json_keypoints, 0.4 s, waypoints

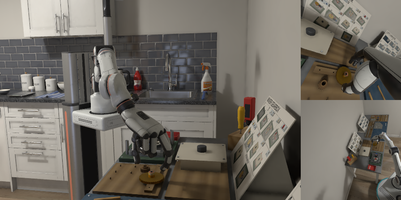R 776 -375 82, 0 0 -100, 98 19 0, 88, tips 21 12 177, 33 121 178, 9 121 178, -14 57 94, -31 55 85. Base. Camera 1460 -1108 471, -67 72 -17, 74 68 -2
{"arm": {"points": [775.6, -375.6, 201.8, 722.9, -385.5, 81.8, 828.5, -365.5, 81.9], "thumb": [21.2, 12.2, 176.9], "index": [33.2, 120.8, 178.5], "middle": [9.0, 121.3, 178.0], "ring": [-14.1, 56.9, 93.8], "little": [-30.6, 55.4, 84.6]}, "base": [0.0, 0.0, 0.000]}

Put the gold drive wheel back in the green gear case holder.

{"arm": {"points": [777.8, -374.5, 152.2, 725.1, -384.3, 32.2, 830.7, -364.4, 32.3], "thumb": [21.3, 12.7, 177.0], "index": [33.3, 120.5, 178.5], "middle": [9.0, 121.5, 178.0], "ring": [-15.0, 57.0, 93.8], "little": [-30.3, 55.5, 84.6]}, "base": [0.1, 0.2, 0.000]}
